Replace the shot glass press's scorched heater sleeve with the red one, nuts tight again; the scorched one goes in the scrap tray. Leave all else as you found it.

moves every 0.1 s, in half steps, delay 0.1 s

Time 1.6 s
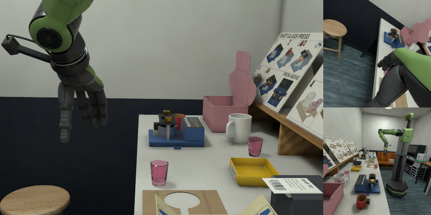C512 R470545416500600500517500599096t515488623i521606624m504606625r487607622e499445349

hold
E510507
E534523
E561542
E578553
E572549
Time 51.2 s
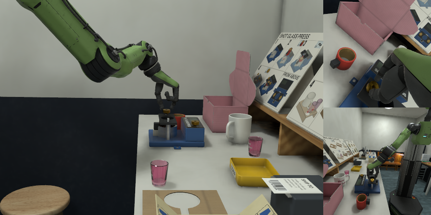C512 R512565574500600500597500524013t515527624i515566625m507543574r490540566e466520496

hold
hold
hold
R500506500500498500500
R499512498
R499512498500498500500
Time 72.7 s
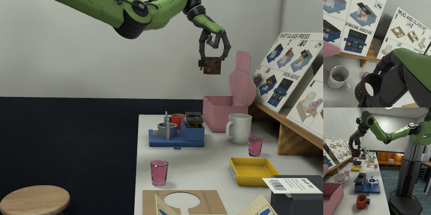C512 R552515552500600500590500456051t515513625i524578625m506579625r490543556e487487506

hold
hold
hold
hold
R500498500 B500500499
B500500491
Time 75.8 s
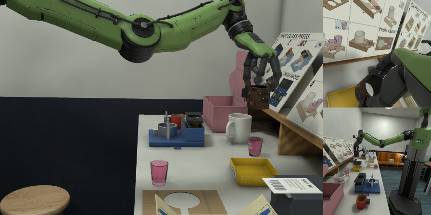C512 R573532483500600500569500427051t514513624i524578625m506579625r490543556e495502463

R500540500e500542500
R500540500t502523496e500542500
R500536500e500540500
R500526500e503536500
R500512500
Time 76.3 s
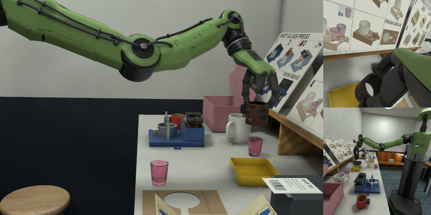C512 R573543483500600500569500427051t514513624i524578625m506579625r490543556e495516463

hold
hold
R497500500
hold
hold
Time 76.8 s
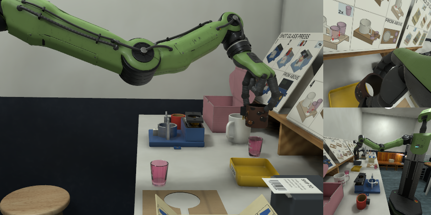C512 R573543483500600500569500427051t514513624i524578625m506579625r490543556e495516463

R500514500500502500500
R500532500500504500500t503523496
R500554500500506500500
R500570497500506500500
R501578496500504500500
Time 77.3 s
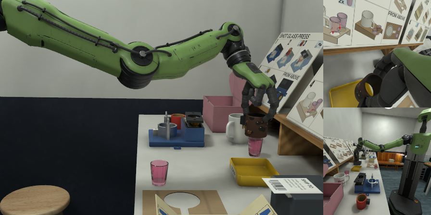C512 R573554482500600500566500425051t515513625i524578625m506578625r490543556e493520463

R500578497501504501500
R500572500501500501500
R500566500500496500500
R500556500499494499500
R500544500501496499500
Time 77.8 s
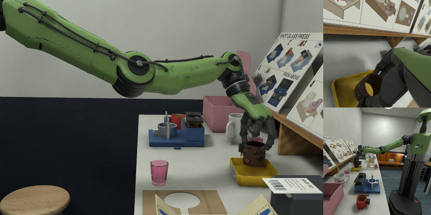C512 R573571482499600501567501425051t516513625i524578625m506578625r490543556e491524464

R500532500500496500500
R499524501500496500500
R499514501
hold
hold
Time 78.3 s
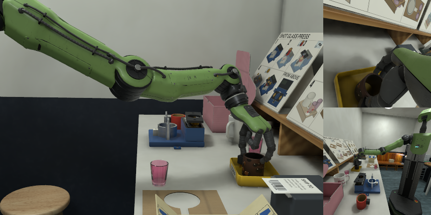C512 R573578482499600501569501427052t515512624i524579625m506579625r490543556e490526465

Rt500514498i499493499m500493498
Rt500502500i500499500m500499500
Rt500499500i500501500m500501500
Rt500498500i500503500m500503500
Rt500497500i500504500m500504500
Rt500495500i500507500m500507500r500499502
Rt500490500i500510500m500510500r500499505
Rt500490500r500499505
Rt500496500r500499506
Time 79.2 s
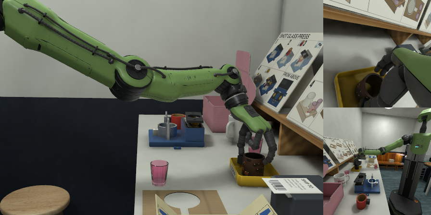C512 R573578482499600501569501427073t515502625i524590625m506590626r490542560e490526465

Rr500499505
R500494500t500502500r500499504
R500480500499500499500t500502500r500499503
R500466500499502499500
R499454499499504499500r500500501
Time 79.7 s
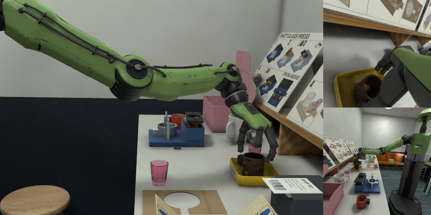C512 R573575482500600500568500427074t515502625i524591625m506591625r490540566e490526464

R500442500499504499500
R500426500500504500500
R500418500500504500500
R497418500
R493426507500498500500
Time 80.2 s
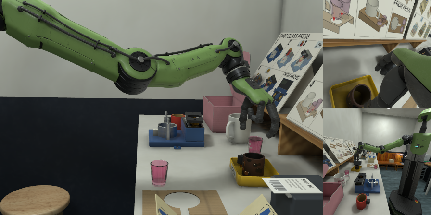C512 R573558482501600500566499425074t515502625i524591625m506591625r490540566e492522463

R482442527500490503500
R473456541500486503500
R472466543500486500500
R479476530500490500500
R490490513
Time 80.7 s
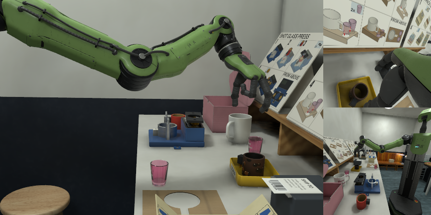C512 R567544490500600500573500432074t515502625i524591625m506591625r490540566e493520464

hold
hold
hold
R499498501 B500500502
B501500510
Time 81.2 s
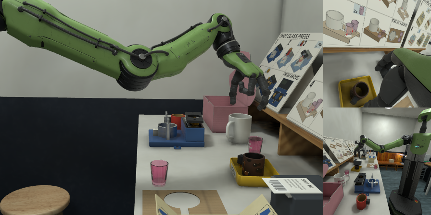C512 R567544491500600500573500432074t515502625i524591625m506591625r490540566e493520464

B502500523
R499500504 B503500537
R497502506500498500500 B503500549
R498500504 B504500559
B505500568
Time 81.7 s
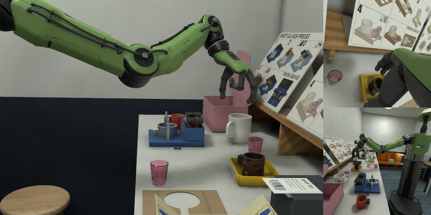C512 R561544521500600500583500444074t515502625i524591625m506591625r490540566e492520484

R498498501 B505500573
B505500576
B505500576
B505500574
B505500569
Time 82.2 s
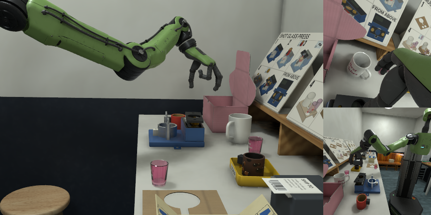C512 R541544569500600500594500466074t515502625i524591625m506591625r490540566e485520512

B505500563
B504500553
B503500541
R501500498 B502500528
B501500514
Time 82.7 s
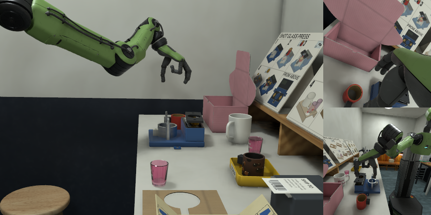C512 R516544604500600500599500486074t515502625i524591625m506591625r490540566e471520540

R504500497500502500500
R504498497
R502498500500500500500
hold
R498500500
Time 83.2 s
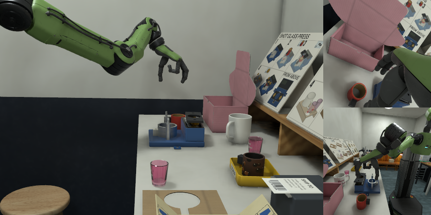C512 R516544604500600500599500487074t515502625i524591625m506591625r490540566e471520540

hold
hold
hold
R504516499500502500500t500499500i500501500m500501500
R510534498500504500500
R517552495500506500500
